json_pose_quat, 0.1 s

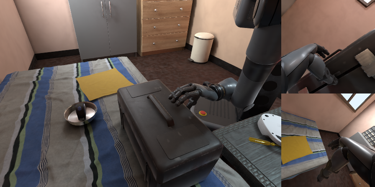R 606 3 482, 0 0 -100, 100 0 0, 96, tips 17 -13 122, 29 106 123, 6 107 125, -18 107 121. L 265 493 173, 59 55 -59, -41 -43 -81, 85, tips 17 6 123, 28 -95 125, 6 -95 125, -17 -95 121. Camera 217 972 543, 32 -76 -57, -92 -39 0
{"right": {"position": [0.606, 0.003, 0.482], "rotation": [0.000, -0.707, -0.707, 0.000], "gripper": 0.096, "thumb": [0.017, -0.013, 0.122], "index": [0.029, 0.106, 0.123], "middle": [0.006, 0.107, 0.125], "ring": [-0.018, 0.107, 0.121]}, "left": {"position": [0.265, 0.493, 0.173], "rotation": [0.413, -0.824, 0.341, -0.185], "gripper": 0.085, "thumb": [0.017, 0.006, 0.123], "index": [0.028, -0.095, 0.125], "middle": [0.006, -0.095, 0.125], "ring": [-0.017, -0.095, 0.121]}}

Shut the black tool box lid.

{"left": {"position": [0.263, 0.491, 0.161], "rotation": [0.424, -0.820, 0.335, -0.189], "gripper": 0.090, "thumb": [0.017, 0.008, 0.124], "index": [0.029, -0.100, 0.125], "middle": [0.006, -0.100, 0.125], "ring": [-0.017, -0.100, 0.121]}}
